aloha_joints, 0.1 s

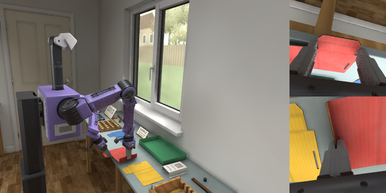R joints 116 9 22 105 -55 -34 71, 444 -163 798, 0 -4 -100, 0 100 -4, 2. L joints 71 11 63 114 -1 103 -94, 348 -19 789, 51 1 -86, 0 100 1, 69. Torso joints 778. Base. Camera -163 -1161 1486, 57 79 -22, 82 -58 4
[1.247, 0.199, 1.096, 1.997, -0.013, 1.796, -1.633, 0.74, 2.033, 0.165, 0.378, 1.829, -0.958, -0.593, 1.241, 0.02, 0.778, 0.000, 0.000, 0.000]

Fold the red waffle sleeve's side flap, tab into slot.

[1.233, 0.198, 1.084, 1.983, -0.022, 1.778, -1.625, 0.70, 2.009, -0.067, 0.358, 1.740, -0.870, -0.758, 1.409, 0.00, 0.778, 0.000, 0.000, 0.000]
